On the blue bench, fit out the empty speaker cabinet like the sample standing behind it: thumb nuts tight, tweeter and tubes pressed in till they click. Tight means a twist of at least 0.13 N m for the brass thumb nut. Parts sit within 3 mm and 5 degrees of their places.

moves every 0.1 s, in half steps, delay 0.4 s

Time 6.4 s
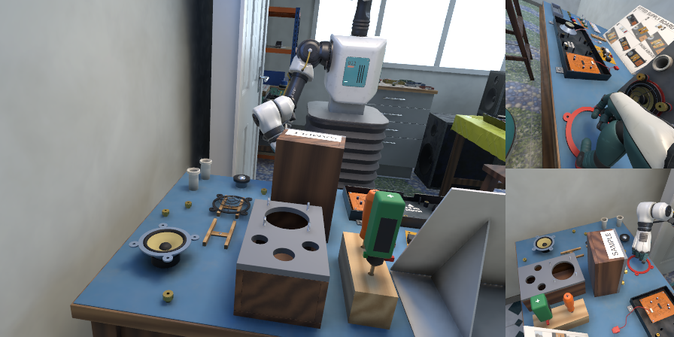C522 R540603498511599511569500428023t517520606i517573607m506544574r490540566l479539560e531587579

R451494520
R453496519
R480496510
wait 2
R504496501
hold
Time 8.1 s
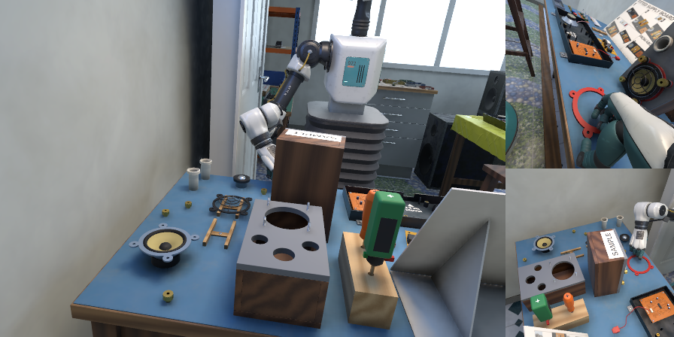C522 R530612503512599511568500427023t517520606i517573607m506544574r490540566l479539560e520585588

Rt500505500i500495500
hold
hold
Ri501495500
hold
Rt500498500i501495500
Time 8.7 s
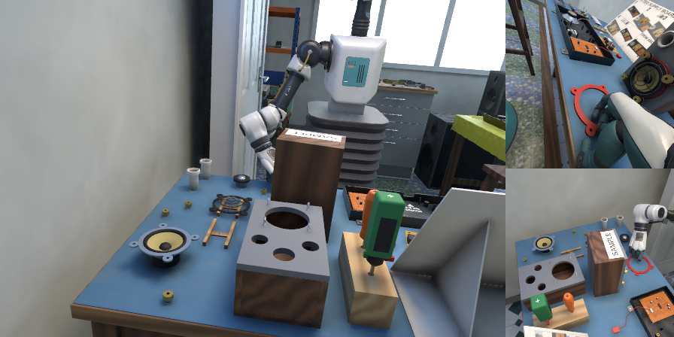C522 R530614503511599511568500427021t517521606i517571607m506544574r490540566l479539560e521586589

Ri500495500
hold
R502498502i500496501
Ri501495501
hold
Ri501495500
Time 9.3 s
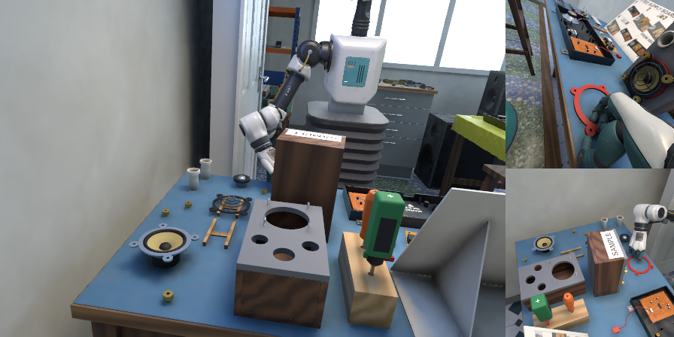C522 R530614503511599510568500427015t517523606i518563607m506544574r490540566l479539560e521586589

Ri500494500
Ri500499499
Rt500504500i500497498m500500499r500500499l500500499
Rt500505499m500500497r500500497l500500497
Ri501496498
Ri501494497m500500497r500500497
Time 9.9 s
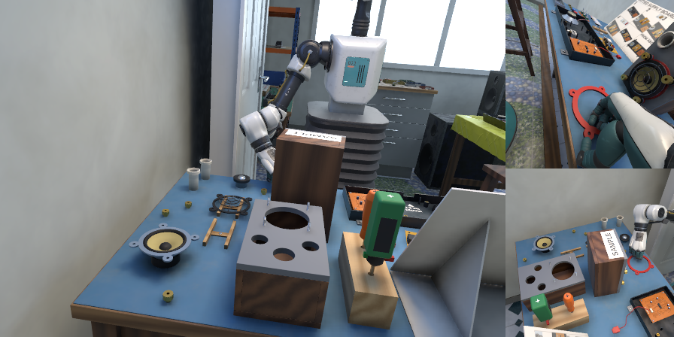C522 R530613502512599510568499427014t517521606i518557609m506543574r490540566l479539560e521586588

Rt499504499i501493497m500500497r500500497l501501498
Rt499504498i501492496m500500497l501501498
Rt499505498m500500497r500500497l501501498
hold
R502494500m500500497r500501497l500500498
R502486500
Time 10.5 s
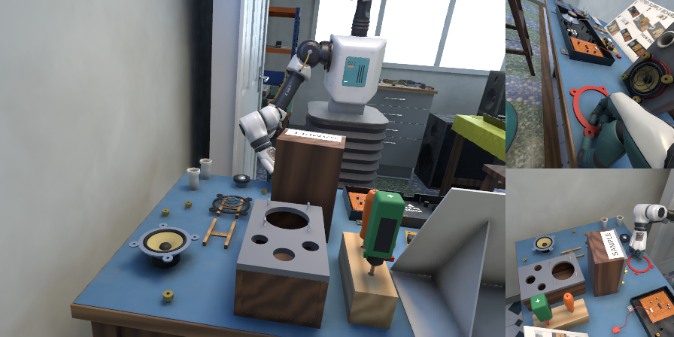C522 R530613503511599511568500427012t517524607i518559608m506544570r490540562l478540557e521586589

R504476499
R502468502t499502497i502493496m500500497r500501498l500501498
R502452502t499500498i501495497m500501498
R502442502m500501499r500501499
R502452500t499500499i501494497m500501501r500501501l500500501
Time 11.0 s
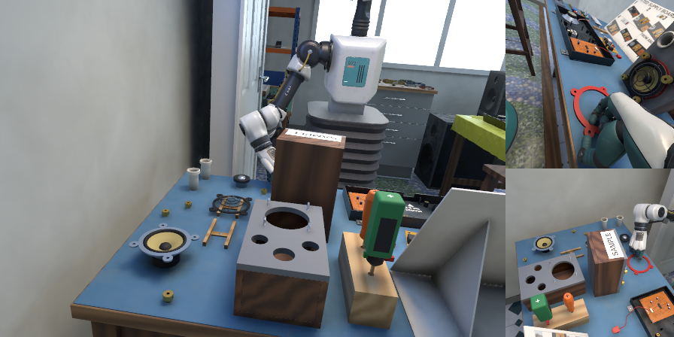C522 R530613503511599511568500427011t518525607i518560609m506544566r490541559l479541553e521586588

Rm500500502
R502494502
hold
hold
R501468494502504498500
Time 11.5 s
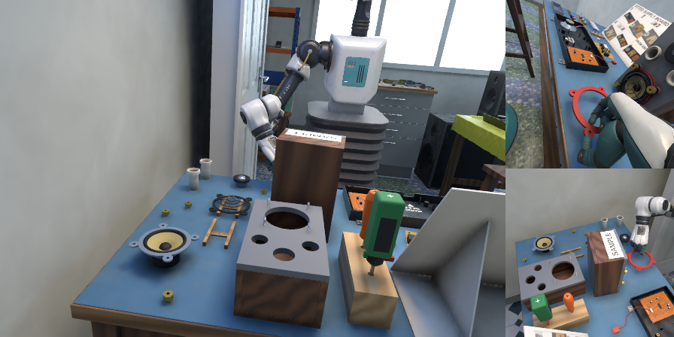C522 R530603503511599510568500427013t517524606i518559608m506545564r490542557l478542552e517583587

R499436486505508495500
R500402478508512490500
R499390476510514488500
R499380472509516486500
R499378472509518486500
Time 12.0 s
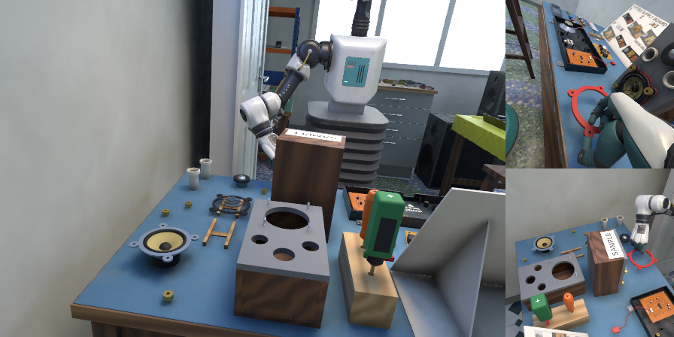C522 R530600502513599511567500426013t517523607i519558608m506544566r490543558l478541553e517583586

R499378472509518486500
R499378474509516486500
R499378474508516486500
R499380474508516486500
R497396476506514489500
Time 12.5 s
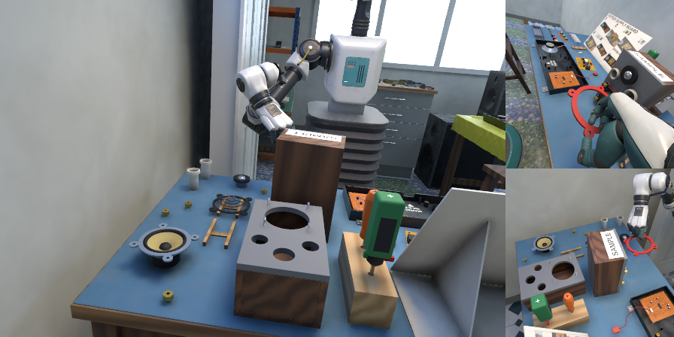C522 R529573496524596516557500418013t517523607i519558608m506544566r490543558l478541553e511573573

R499412482506512489500i500496498r500499501l501499500
R502446489
hold
hold
hold
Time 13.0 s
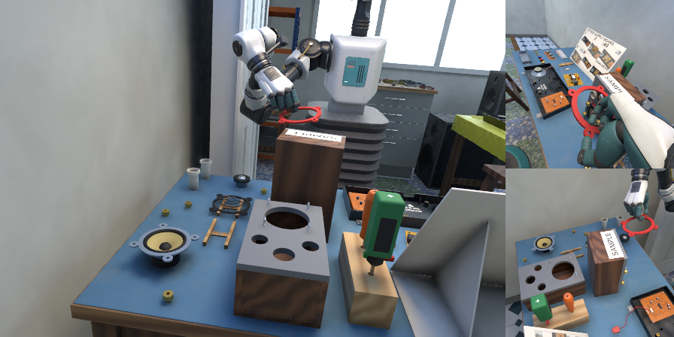C522 R529547489536591519547500412013t517523607i519558608m506544566r490543558l478541553e508560558

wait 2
B501499501
B505494505
B514483513
B525472523
B534462531
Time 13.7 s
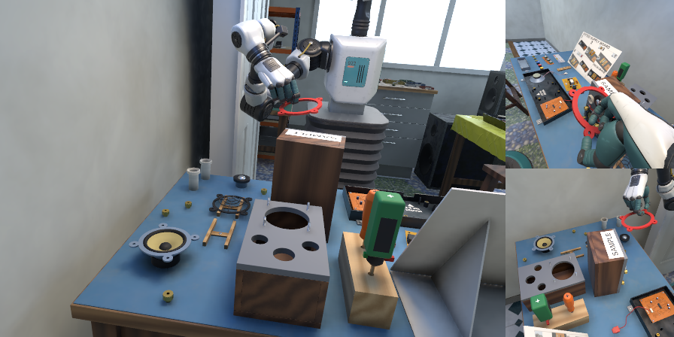C522 R529542488539590519545500411013t517523607i518558609m506544566r490541559l479540553e508556555

B539456536
R497500494 B540455537
B539457535
B533464530
B524473522
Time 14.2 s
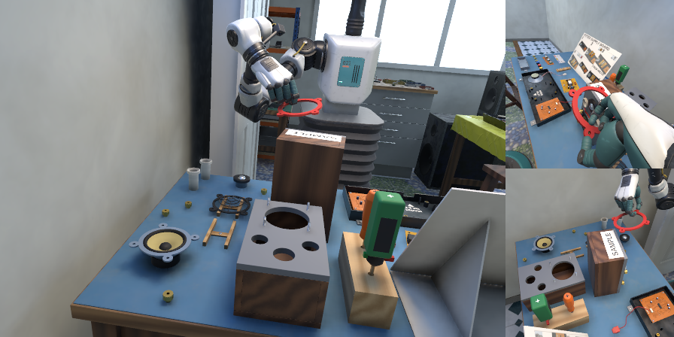C522 R526542478537590521550499413013t517523607i518558609m506544566r490541559l479540553e500556542

B513486513
hold
hold
hold
hold
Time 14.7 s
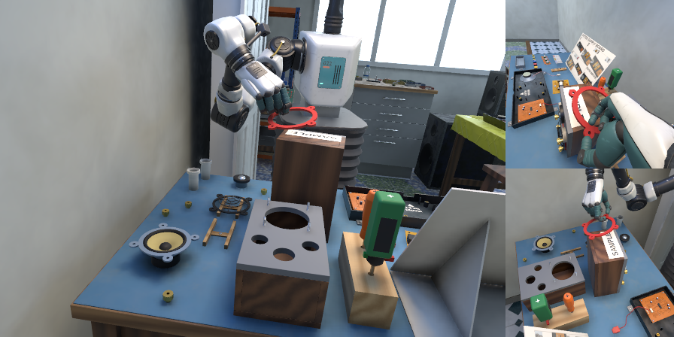C522 R518543452535590526559500420013t517523607i518558609m506544566r490541559l479540553e487556515

hold
hold
hold
hold
hold
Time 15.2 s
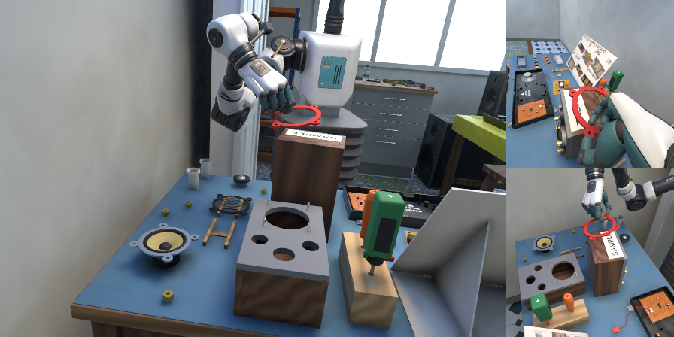C522 R519542452535590526560500420013t517523607i518558609m506544566r490541559l479540553e486556513

hold
hold
R486502478498500502500
R467506456495500505500
R450510430494502509500
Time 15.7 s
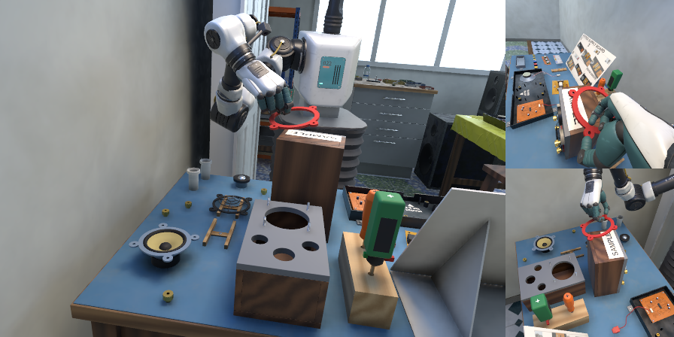C522 R519542451535590526560500420013t517523607i518558609m506544566r490541559l479540553e486556513

R441514418492502512500t500503498r499501499
R437516408490502512500t500504498i501495498m500500499l500501499
R439520408490502512500i501494497m500500498r500501498
R458536412489502514500t500504498i502492496r500501498
R484556420489502516500t500504497m500501498l500501499
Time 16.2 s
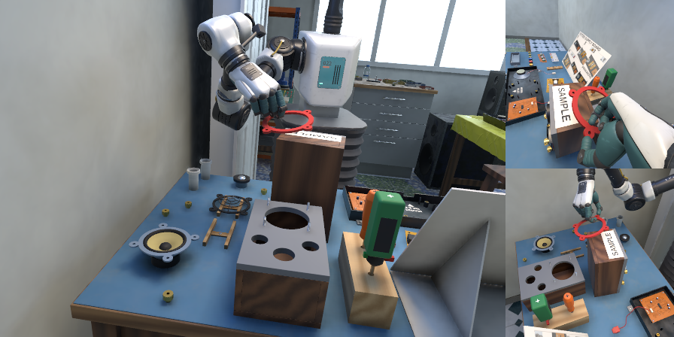C522 R513544444533592524560499420013t517523607i518558609m506544566r490541559l479540553e489553510

R523576439487502515500i502491495
R549584458489502514500t499504497r500500499
R566592473488502512500
R568588481490502512500t499503498i501492496
R553578490t499501498i500494497
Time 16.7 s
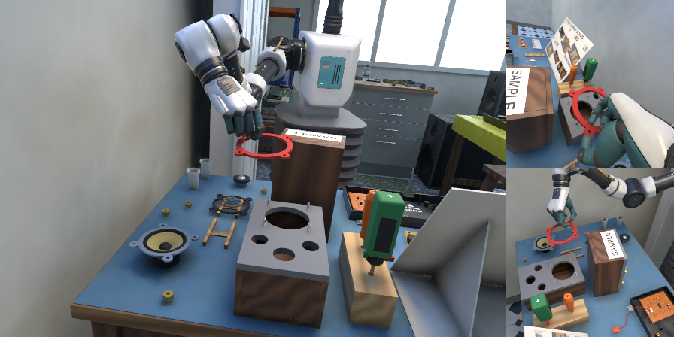C522 R501552422524596517559500419012t517525606i519559609m506545564r490543557l478542552e497541499

R532560496495500505500t499500499i500495498m500499501r500500501l501499500
R514534499i500494497m500499502l501499501
Rr500499502
R502496502i501495497m500500502l500499501
hold
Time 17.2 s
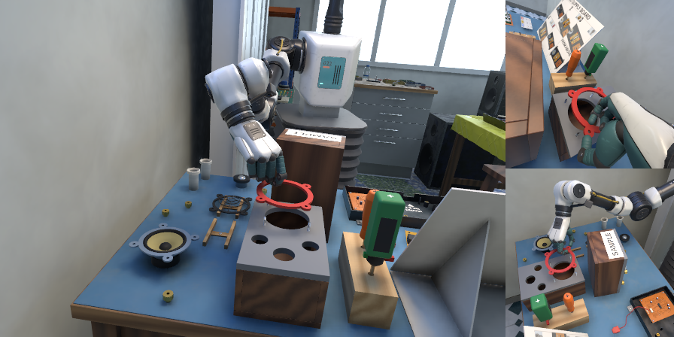C522 R514573414515598510558499418012t517525606i519560610m506545563r490543556l478542551e509552501

hold
R501504504497498493500
R501510506491496485500
R499510506493498487500
hold
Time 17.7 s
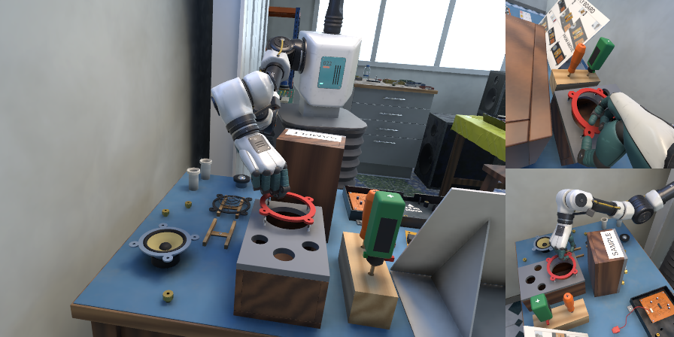C522 R515578414514599508558499419013t517524606i518559609m506544565r490542558l478541552e510554502

R502496502500500498500
hold
hold
R503496504
R505496503
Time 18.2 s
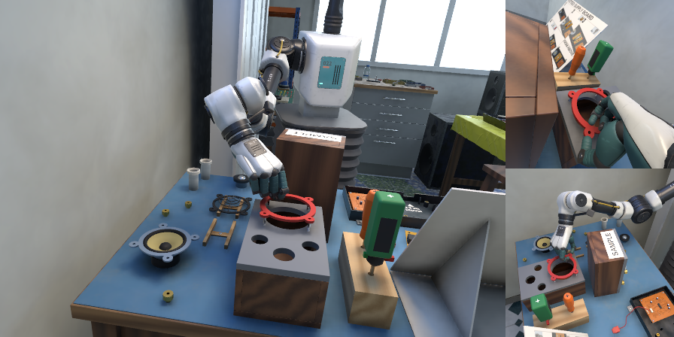C522 R515580414521598505559492420013t517524606i518559609m506545566r490542558l478540553e507556504

hold
hold
hold
R500496502500498502500
hold
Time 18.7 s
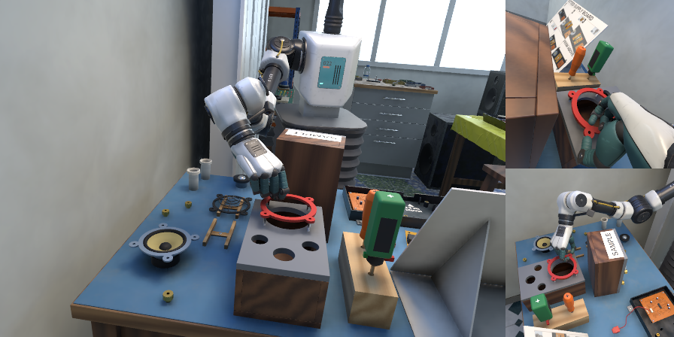C522 R516580414521598505559491420013t517524606i518559609m506545566r490542558l478540553e507556504

R500494502500500502500
hold
hold
hold
R502504502
R502512502
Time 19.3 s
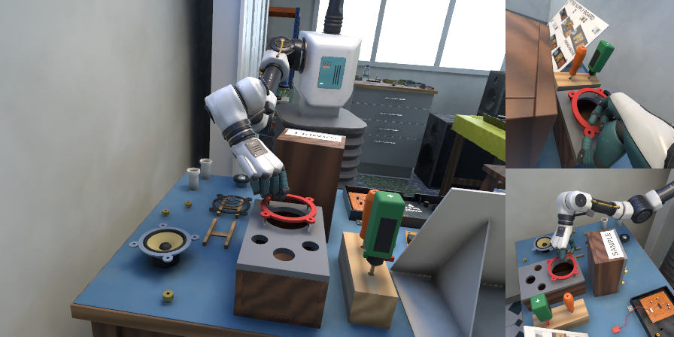C522 R515580414520598506560492420013t517524606i518559609m506545566r490542558l478540553e508556503

R502518502
R501516504
R501516504
R500514502
R502508502
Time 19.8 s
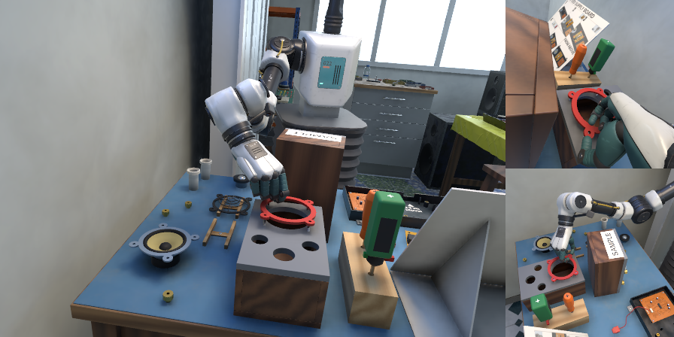C522 R515582414520598506559492420013t517524606i518559609m506545566r490542558l478540553e508556504

hold
Rt499503498
Ri501494497m500500499r500501499l500501500
Rt499504498m500500498l500501499
Rt500502499i501496498m500500499r500500499
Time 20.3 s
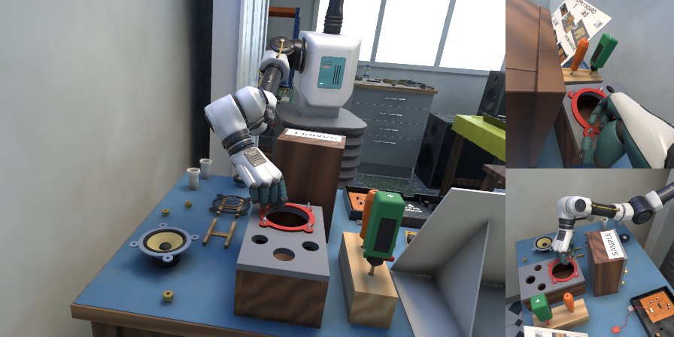C522 R515585414520598505559492420013t517524606i518559609m506545566r490542558l478540553e508557504

Rt500499500i500499500m500500501r500499501l500499500
Rt500497500i500502500r500499501
Rt499495501i499504500
Rt497490502i498516499m500500502r500500502l500500502
Rt497489503i498514499m500499505r500499504l501500503
Rt498489503i499510499m500500506r500499504
Rt499491502i500502500m500500506r500499505l501498503
Rm500500504r500500504l501498503
Rr500500502
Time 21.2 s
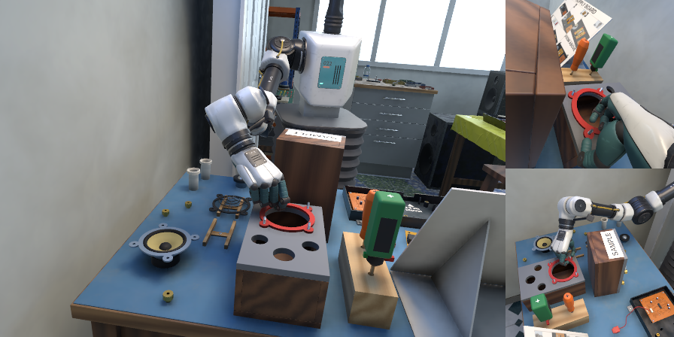C522 R515585413520598505559492420022t516519607i517568608m506544566r490541559l478540553e508557504

R501506506502500500500r500500502l500500502
Rt500495500
R501494506
R501472506l500501501
R501452504
R502442502t501505498
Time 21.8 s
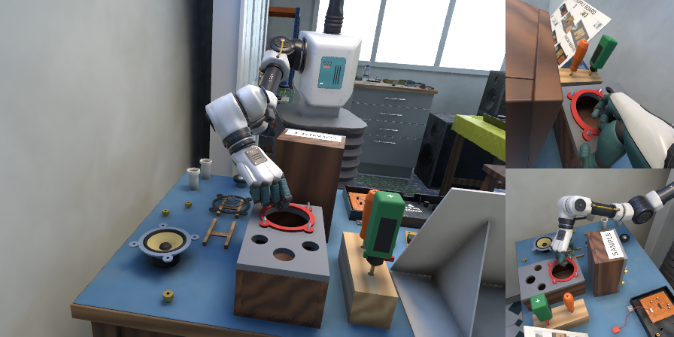C522 R516585413520598506559493420030t515514609i517573608m506544574r490540565l479538558e508557504

R503454504t502510498
Rt502511498
Rt501507499
hold
R500496502
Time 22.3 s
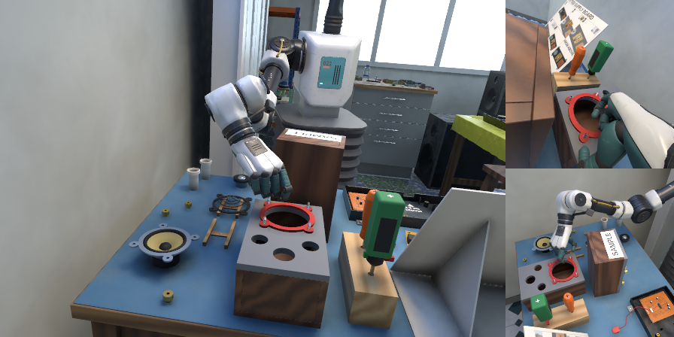C522 R515578414520598506559493420034t515510609i517573608m506544574r490540566l479539559e508555503

hold
hold
Rt500499501i500503501m500500501
Rt500490509i499514505m499504513r500499505l500499501
Rt500473514i501536506m498525534r498509529l501498514
Rt500457507i503547500m497565538r496543547l497520540
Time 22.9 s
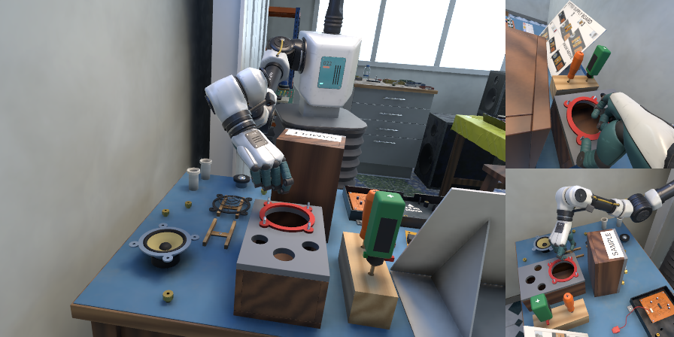C522 R515575414520598506559493420023t517520607i517573608m506544574r490540566l479539559e508554502

Rt496453492i505541494m499579522r496582536l492562540
Rt497468487i504524492m500560503r497575514l489585511
Rt499484490r501547494l492568486
Rm500511495r502518493l499529483
Rt501498497m500506497r501511494l501508492
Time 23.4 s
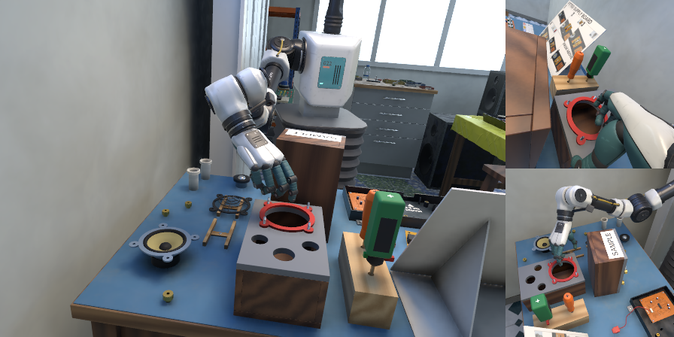C522 R515575414520598506559493420095t517488620i518614613m504582614r487560606l478543588e508554502

Rt500499498l500504495
R497496505l499504495 B500500502
R491496506500502500500 B500500504
R485496509 B500500506
R480498510500504500500 B500500508
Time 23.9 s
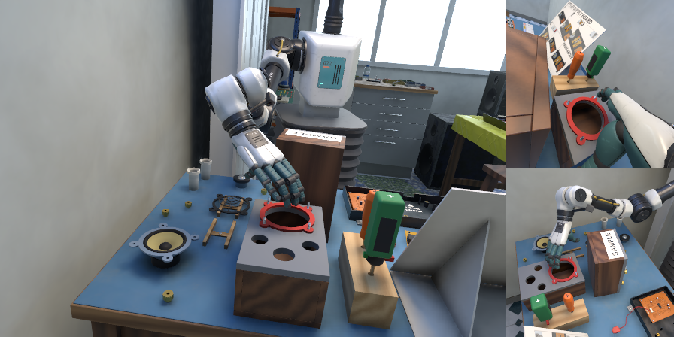C522 R515575414520598506559493420096t515464607i521630607m504629609r487628606l470622587e508554502

R476496513500504500500 B500500511
R470496514498506500500 B500500513
R466496515498506500500 B500500514
R461498518500508500500 B500500516
R457496519500508500500 B500500517
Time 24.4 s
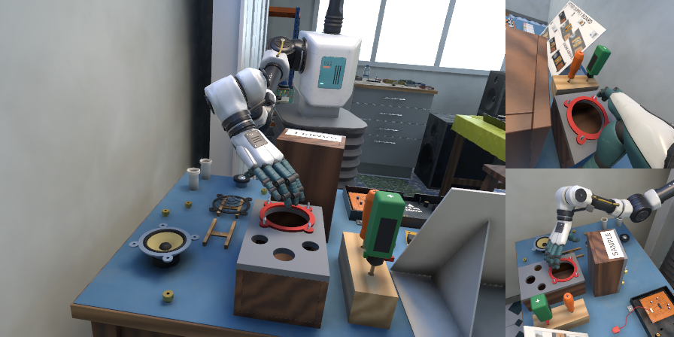C522 R515576414520598506559493420096t515464606i521630607m504630608r487630604l469625584e507555502

R453496521500508500500 B500500519
R447496522500508502500 B500501521
R445496523500510500500 B500501522
R443496523500510500500 B500500523
R442496526500510500500 B500500523
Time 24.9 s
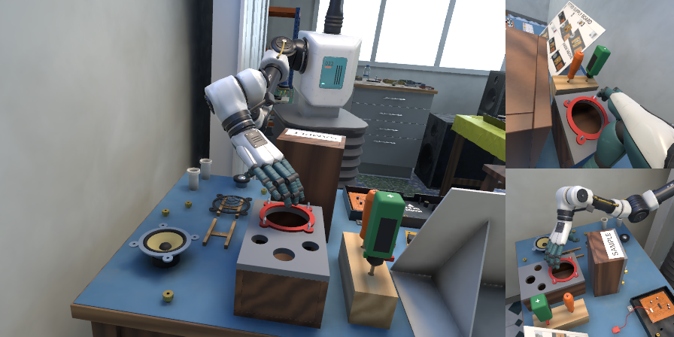C522 R515576414520598506559492420096t515464606i521630607m504630608r487630604l469625584e504557502

R438496526500510500500 B501500525
R438498526500512500500 B501500525
R438496526500512500500 B500500526
R436496527500512500500 B500501525
R436494529500510500500 B500501525
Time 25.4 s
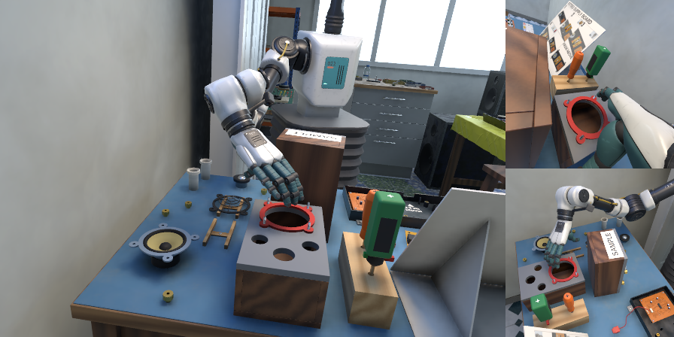C522 R514575414520598506559493420096t515464606i521630607m504630608r487630604l469625584e499559503

R438496526500510500500 B500500525
R440498526500510500500 B500500525
R438496526500512500500 B500500525
R440496526500510500500 B500500524
R444496525500510500500 B500500523
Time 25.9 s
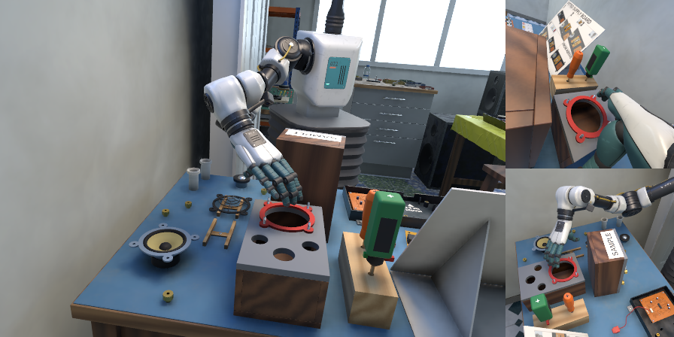C522 R514575414520598506559492420096t515464606i521630607m504630608r487630604l469625584e492559504

R445496523500510500500 B500500521
R449496522500510500500 B500501520
R453496521500508500500 B500500519
R457496521500508500500 B500500518
R461496518500506500500 B500500515
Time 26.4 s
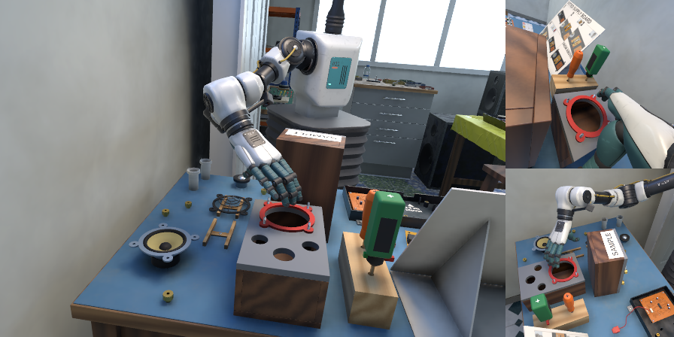C522 R514576414520598505559492419096t515464606i521630607m504630608r487630604l469625584e482555506

R464496515500506500500 B500501514
R472496514500504500500 B500500512
R478496512500504500500 B500500510
R482496510500504500500 B500500507
R485496507 B500500505
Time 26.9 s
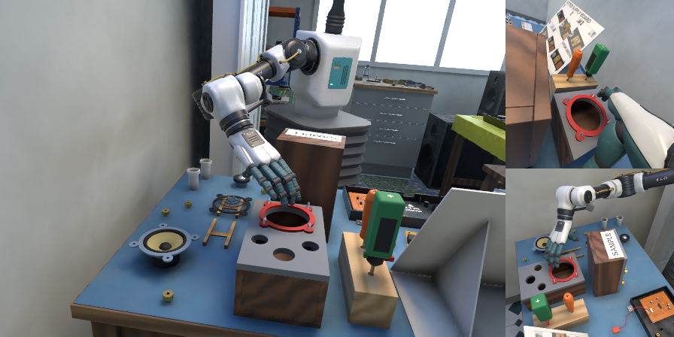C522 R513576414520598506559493419096t515464606i521630607m504630608r487630604l469625584e474546508

R493496505 B500500504
R497496505
hold
R501496504
hold
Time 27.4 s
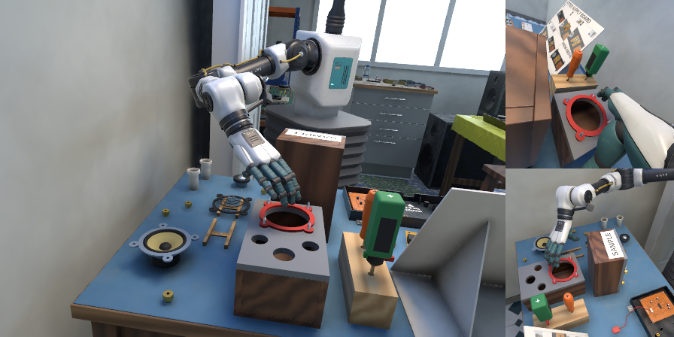C522 R513575414520598506559493419096t515464606i521630607m504630608r487630604l469625584e470538508

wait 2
R488498490500510500500t500505505i500495505m500495505r500495504l501497504
R471502475500522500500
R454506460500534500500i500494505r500496504
R446508453500538502500t500503503i500494504m500495504r500496504l502496505
R441508448500542502500t500502502m500496503r500496504
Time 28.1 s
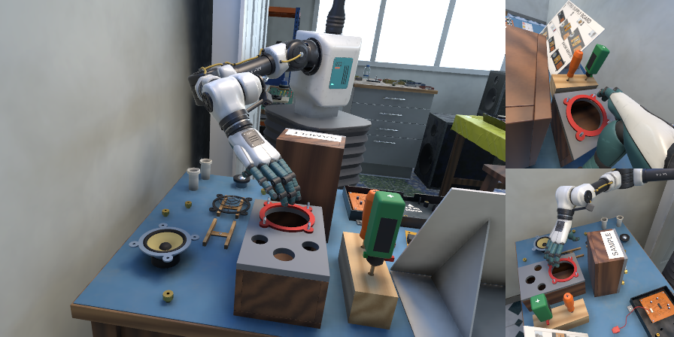C522 R513575414520598506559493419096t515464606i521630607m504630608r487630604l469625584e469536508

R443508446500542502500t500503502l501497503
R441508446498542502500t500503502
R441508446498542502500t500501500i500498501m500499500
R441508448500544502500t500508504i500494503m500496501
R441508450500544502500t500501500i501500500m500499500
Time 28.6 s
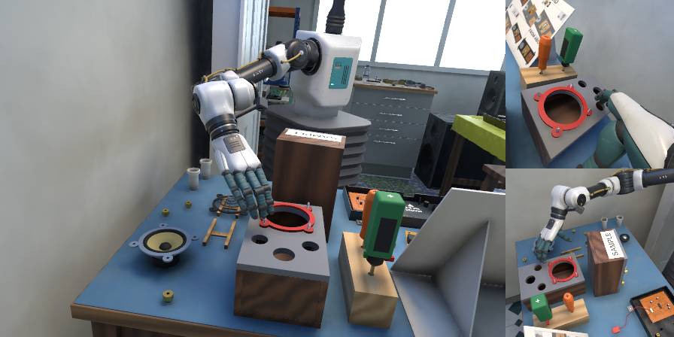C522 R503577405521598501537493407096t515469612i521622614m504623615r487624611l471619590e474543506

R442508454500544502500t501507504i500497502m500498501
R444508462500542502500t501497499i500503499m500502500
R446510476500542502500t501497499i500502499
R447514492501542504500
R449516512499542504500
